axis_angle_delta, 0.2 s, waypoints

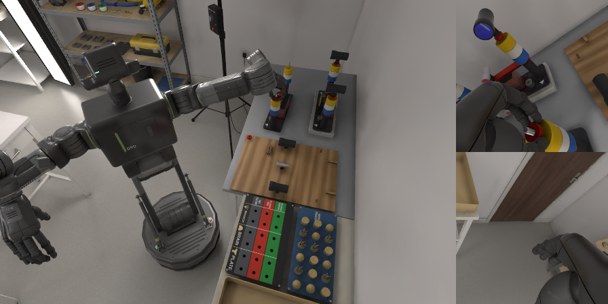R 380 -307 450, 0 0 -100, 100 0 0, 96, tips 15 -12 123, 21 106 124, 4 106 125, -13 107 122, -28 104 102. L 25 671 228, -1 0 -100, -58 -82 0, 18, tips 17 -32 124, 24 -67 125, 6 -64 124, -10 -42 57, -22 -41 52. Base. Camera 848 20 1126, -56 25 -79, 46 89 -5

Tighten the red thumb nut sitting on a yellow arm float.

right position: -0.1 0.1 0.0; rotation: 0.41 0.89 0.17 0.3
left position: -0.2 0.0 -0.1; rotation: -0.01 -0.01 -1.00 47.5; gripper: 0.3; thumb: -0.2 -1.5 -0.5; index: -0.2 1.0 -0.2; middle: 0.0 0.5 -0.2; ring: 0.0 -0.1 -0.2; little: 0.0 0.0 0.0
base: 0.0 0.0 0.0
